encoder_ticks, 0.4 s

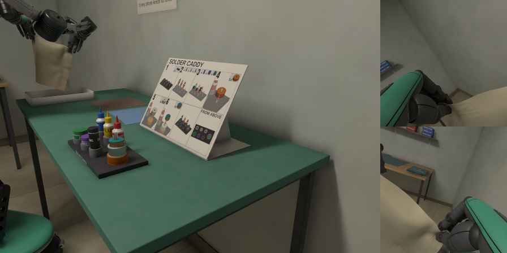R joints 38 35 -27 72 96 -63 -38, 565 -163 280, -3 50 -86, 69 64 34, 0, tips 15 42 124, 22 49 125, 6 49 126, -13 47 121, -27 49 110. L joints 40 6 -66 108 -29 -108 79, 467 -24 348, 50 11 -86, -77 -40 -50, 0, tips 15 -43 125, 22 -52 126, 4 -44 123, -12 -47 122, -27 -49 110. Torso joints 458. Base. Camera -794 -1180 334, 93 22 -30, 24 -97 0
2484,2446,1736,2870,3135,1336,1615,0,15,42,124,22,49,125,6,49,126,-13,47,121,-27,49,110,2508,2120,1294,3274,1712,814,2942,0,15,-43,125,22,-52,126,4,-44,123,-12,-47,122,-27,-49,110,458,0,0,2048

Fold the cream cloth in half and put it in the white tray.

2474,2459,1749,2922,3101,1388,1555,0,20,77,105,19,29,116,5,37,119,-13,47,121,-27,49,110,2503,2058,1284,3195,1677,745,2965,0,20,-79,105,18,-28,115,6,-37,120,-12,-48,122,-27,-49,110,458,0,0,2048
